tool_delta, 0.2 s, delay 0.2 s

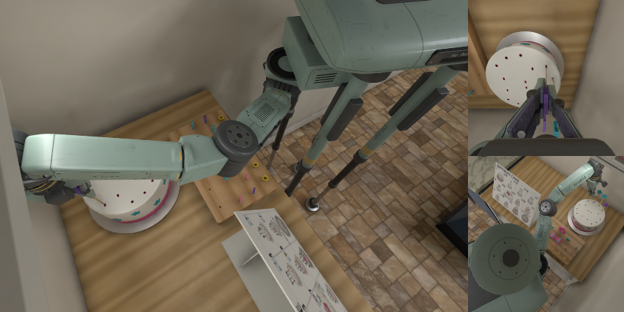R -339 518 186, -11 98 17, -85 0 -53, 3. Base. Camera 1591, 1 88 47, 100 -1 0

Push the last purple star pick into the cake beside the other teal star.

R502500509500500500497
